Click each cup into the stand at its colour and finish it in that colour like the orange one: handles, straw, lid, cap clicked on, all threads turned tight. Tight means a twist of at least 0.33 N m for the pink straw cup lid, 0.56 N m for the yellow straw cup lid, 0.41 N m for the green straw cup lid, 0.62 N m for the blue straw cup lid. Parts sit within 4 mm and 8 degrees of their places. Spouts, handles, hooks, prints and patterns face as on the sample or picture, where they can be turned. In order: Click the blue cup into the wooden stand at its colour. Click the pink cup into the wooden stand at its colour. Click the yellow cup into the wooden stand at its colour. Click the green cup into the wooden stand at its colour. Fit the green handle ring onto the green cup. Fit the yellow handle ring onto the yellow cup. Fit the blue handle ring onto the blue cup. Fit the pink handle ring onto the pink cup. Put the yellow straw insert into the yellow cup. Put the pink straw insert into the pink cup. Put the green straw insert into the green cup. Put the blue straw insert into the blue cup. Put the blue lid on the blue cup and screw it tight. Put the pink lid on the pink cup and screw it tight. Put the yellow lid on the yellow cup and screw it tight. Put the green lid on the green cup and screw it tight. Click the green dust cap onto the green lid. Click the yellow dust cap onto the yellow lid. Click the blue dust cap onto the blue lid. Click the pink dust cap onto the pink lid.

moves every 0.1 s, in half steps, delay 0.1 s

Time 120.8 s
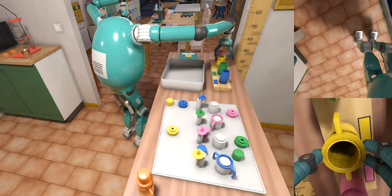C537 R634633545500600499407500538052t500465645i512534646m488535646e572572504 L440591663501600500572499430126t500575645i512426647m488426647e366545659

R500512500
R500510500
R500510500
R500508500
hold
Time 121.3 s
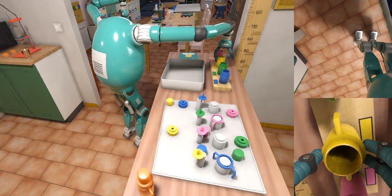C537 R634636545500600499407500538052t500465645i512534646m488535646e572574504 L440591663501600500572499430126t500575645i512426647m488426647e366545659

hold
Rt500510498i500493499m500491499
R500502500t500503500i500497500m500497500
Rt500499500i500501500m500501500
Rt500498500i500502500m500502500
Rt500497500i500503500m500503500
Rt500496500i500504500m500504500
Rt500493500i500507500m500507500
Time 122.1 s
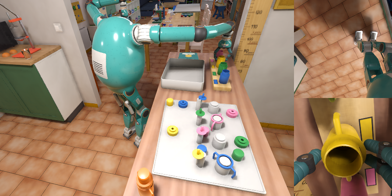C537 R634636545500600499407500538057t500462645i512536646m488537646e572574504 L440591663501600500572499430126t500575645i512426647m488426647e366545659

Rm500505500
hold
R500498500t500497500i500504500m500503500
R500488500
R500476500
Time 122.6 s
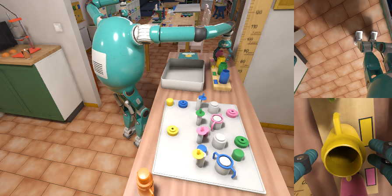C537 R634635545500600499407500538071t500455645i512544646m488543646e572574504 L440591663501600500572499430126t500575645i512426647m488426647e366545659

R500458500
R500446500
R500450500
R500466500
R500484500
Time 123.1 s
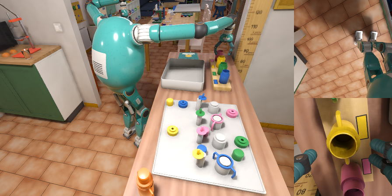C537 R634624545500600499407500538072t500455645i512544646m488544646e572568504 L440591663501600500572499430126t500575645i512426647m488426647e366545659

hold
R500500500
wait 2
B497497494
B492492484
B487486473
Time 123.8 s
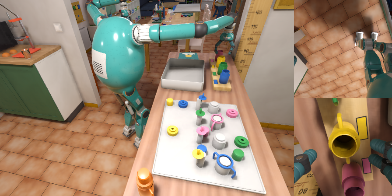C537 R634623542500600499408500539072t500455645i512544646m488544646e571568503 L441592662501600500571499429126t500575645i512426647m488426647e366545659

R501500492500502500500 B482481463
B477476454
B473472446
B470470440
R500500498 B468468435
